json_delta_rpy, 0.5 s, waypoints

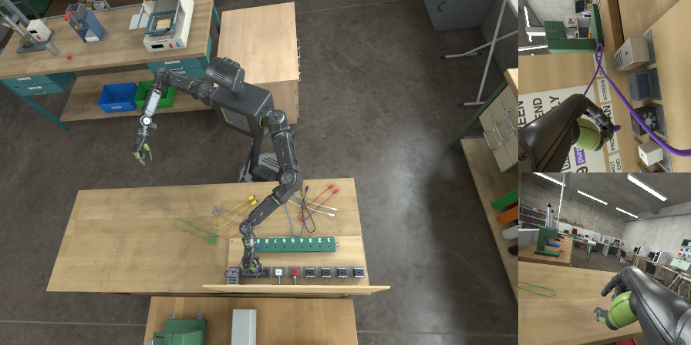R 498 -383 223, 42 45 -79, 88 -1 47, 13, tips 15 27 124, 15 66 126, 6 44 74, -10 40 66, -21 40 59. L 670 458 128, 13 78 -62, -99 16 -1, 0, tips 16 -39 124, 23 -48 125, 7 -52 126, -10 -43 56, -22 -42 51. Base. Camera 704 710 1492, -31 -34 -89, -51 85 -15

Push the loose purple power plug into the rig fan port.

{"right": {"position": {"x": -0.4, "y": 0.5, "z": 0.1}, "grip": 0.13, "thumb": {"thumb_x": 0.0, "thumb_y": -1.5, "thumb_z": 0.3}, "index": {"index_x": -0.1, "index_y": -0.3, "index_z": 0.0}, "middle": {"middle_x": -0.4, "middle_y": 0.1, "middle_z": -1.5}, "ring": {"ring_x": 0.0, "ring_y": -0.1, "ring_z": 0.0}, "little": {"little_x": 0.3, "little_y": 0.0, "little_z": 0.1}}, "left": {"position": {"x": 0.2, "y": -0.7, "z": -4.4}, "rotation": {"roll": -5.5, "pitch": 3.8, "yaw": -0.2}, "thumb": {"thumb_x": -0.2, "thumb_y": -8.8, "thumb_z": -3.3}, "index": {"index_x": -0.9, "index_y": 2.8, "index_z": -1.2}, "middle": {"middle_x": -0.4, "middle_y": 5.6, "middle_z": -3.4}, "ring": {"ring_x": -0.2, "ring_y": 0.6, "ring_z": 0.5}, "little": {"little_x": 0.7, "little_y": 0.0, "little_z": 0.9}}, "base": {"forward": 0.1, "left": 0.1, "turn_left": 0.0}}
